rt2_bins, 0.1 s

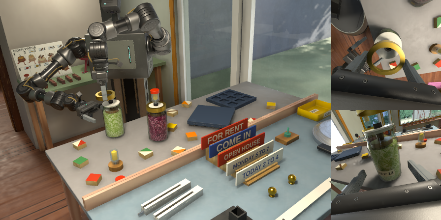R 509 -2 86, 42 89 -17, 90 -43 0, 110. L 547 46 218, 0 0 -100, 96 27 0, 89. Base. Camera 1856 521 737, -90 -14 -41, -12 99 -6

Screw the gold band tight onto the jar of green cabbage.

0 129 130 128 128 128 128 1 128 128 128 128 128 128 77 128 128 128
